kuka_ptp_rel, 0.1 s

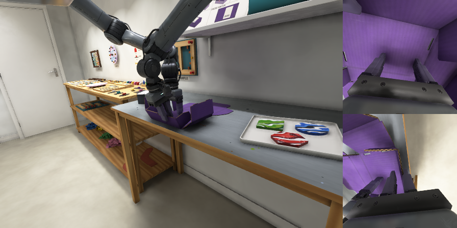R joints 65 13 -124 102 -54 -48 86, 314 -61 850, 28 -1 -96, -96 1 -28, 21. L joints 52 7 -93 63 -64 -29 140, 418 19 815, 0 0 -100, 0 100 0, 76. Torso joints 665. Base. Camera -108 -612 1083, 60 74 -31, 76 -65 -9

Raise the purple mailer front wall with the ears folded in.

R: PTP_REL {A1 0.10, A2 0.22, A3 1.18, A4 -2.19, A5 -0.54, A6 5.16, A7 -1.82}
R: GRIP(15.0)
L: GRIP(76.2)
